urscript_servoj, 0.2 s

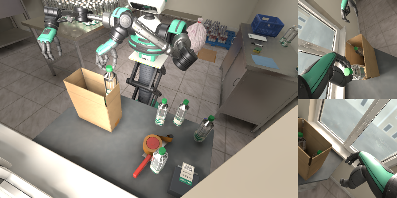R joints 101 81 -79 106 91 -60 13, 520 -331 362, 12 12 -99, 96 25 15, 55, tips 15 12 124, 24 81 125, 6 82 125, -10 40 66, -22 39 59. L joints 95 26 -60 90 81 -89 -2, 514 21 406, 8 16 -98, -50 86 10, 21, tips 15 -28 124, 24 -62 125, 7 -66 126, -10 -43 56, -22 -42 51. Torso joints 290. Base. Camera 969 400 792, -66 -23 -72, -41 91 8
servoj([1.7572, 1.4221, -1.3819, 1.8587, 1.5843, -1.0541, 0.2323]) # right
rq_move(110) # right
set_thumb([0.015, 0.012, 0.124]) # right
set_index([0.024, 0.081, 0.125]) # right
set_middle([0.006, 0.082, 0.125]) # right
set_ring([-0.010, 0.040, 0.066]) # right
set_little([-0.022, 0.039, 0.059]) # right
servoj([1.6512, 0.4565, -1.0461, 1.5678, 1.4149, -1.5555, -0.0366]) # left
rq_move(200) # left
set_thumb([0.015, -0.028, 0.124]) # left
set_index([0.024, -0.062, 0.125]) # left
set_middle([0.007, -0.066, 0.126]) # left
set_ring([-0.010, -0.043, 0.056]) # left
set_little([-0.022, -0.042, 0.051]) # left
set_torso([0.290])
set_base([0.000, 0.000, 0.0000])

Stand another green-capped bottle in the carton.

servoj([1.7573, 1.4240, -1.3804, 1.8620, 1.5829, -1.0555, 0.2340]) # right
set_thumb([0.015, 0.013, 0.124]) # right
set_index([0.024, 0.081, 0.126]) # right
set_little([-0.021, 0.039, 0.059]) # right
servoj([1.5617, 0.4970, -1.0724, 1.6435, 1.3642, -1.4935, -0.0230]) # left
rq_move(241) # left
set_thumb([0.017, -0.057, 0.113]) # left
set_index([0.022, -0.049, 0.120]) # left
set_middle([0.005, -0.047, 0.118]) # left
set_little([-0.021, -0.041, 0.051]) # left
